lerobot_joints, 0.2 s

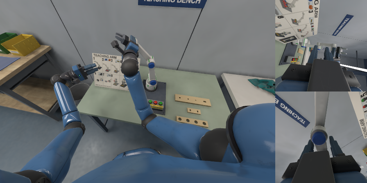R joints -25 32 121 -37 -68 139, 662 -75 1231, 99 -14 0, 8 54 -84, 54. L joints 17 34 82 88 -85 26, 677 171 1080, 38 -92 0, 0 0 100, 25. Torso joints 589. Base. Camera 103 -14 1507, 59 -11 -80, -19 -98 0
{"right_j1.pos": -25.4, "right_j2.pos": 32.0, "right_j3.pos": 121.2, "right_j4.pos": -36.7, "right_j5.pos": -67.9, "right_j6.pos": 139.0, "right_grip.pos": 58, "left_j1.pos": 17.5, "left_j2.pos": 34.2, "left_j3.pos": 81.8, "left_j4.pos": 87.9, "left_j5.pos": -85.3, "left_j6.pos": 26.1, "left_grip.pos": 26, "t1.pos": 589.5, "forward.pos": 0.0, "left.pos": 0.0, "turn_left.pos": 0.0}

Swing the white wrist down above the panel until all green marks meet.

{"right_j1.pos": -25.5, "right_j2.pos": 31.9, "right_j3.pos": 121.1, "right_j4.pos": -36.7, "right_j5.pos": -67.8, "right_j6.pos": 139.1, "right_grip.pos": 15, "left_j1.pos": 17.5, "left_j2.pos": 34.2, "left_j3.pos": 81.8, "left_j4.pos": 87.9, "left_j5.pos": -85.3, "left_j6.pos": 26.1, "left_grip.pos": 26, "t1.pos": 589.5, "forward.pos": -0.2, "left.pos": 0.1, "turn_left.pos": 0.0}
